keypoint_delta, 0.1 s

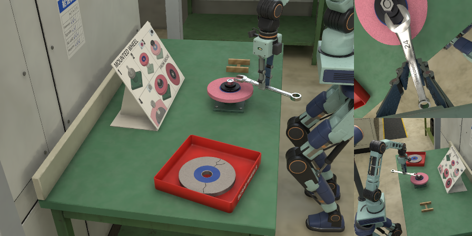R 282 797 1459, -1 100 0, 66 1 75, 23. Base. Camera 935, -3 54 84, 100 5 0

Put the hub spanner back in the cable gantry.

R494481544519500517486500484 B500500500
